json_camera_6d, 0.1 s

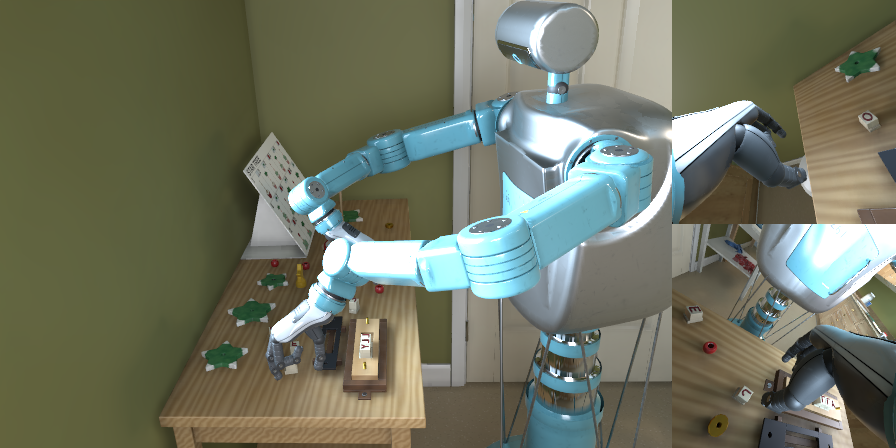R 56 120 1344, 7 92 38, 94 7 -34, 38, tips 15 10 124, 15 83 125, 6 44 74. L -67 256 1054, 7 92 38, 96 -17 23, 38, tips 15 -11 124, 15 -83 125, 6 -44 74. Base. Camera 729, -7 -92 -38
{"right": {"position": [0.056, 0.120, 1.344], "rotation": [0.343, -0.380, 0.859, 0.937, 0.072, -0.342], "gripper": 0.038, "thumb": [0.015, 0.010, 0.124], "index": [0.015, 0.083, 0.125], "middle": [0.006, 0.044, 0.074]}, "left": {"position": [-0.067, 0.256, 1.054], "rotation": [-0.278, -0.349, 0.895, 0.958, -0.173, 0.230], "gripper": 0.038, "thumb": [0.015, -0.011, 0.124], "index": [0.015, -0.083, 0.125], "middle": [0.006, -0.044, 0.074]}, "base": [0.000, 0.000, 0.000]}

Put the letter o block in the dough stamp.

{"right": {"position": [0.057, 0.120, 1.343], "rotation": [0.342, -0.381, 0.859, 0.937, 0.072, -0.341], "gripper": 0.037, "thumb": [0.015, 0.010, 0.124], "index": [0.015, 0.082, 0.126], "middle": [0.006, 0.044, 0.074]}, "left": {"position": [-0.067, 0.256, 1.053], "rotation": [-0.278, -0.349, 0.895, 0.958, -0.171, 0.231], "gripper": 0.038, "thumb": [0.015, -0.010, 0.124], "index": [0.016, -0.083, 0.125], "middle": [0.006, -0.043, 0.074]}, "base": [-0.003, -0.014, -0.094]}
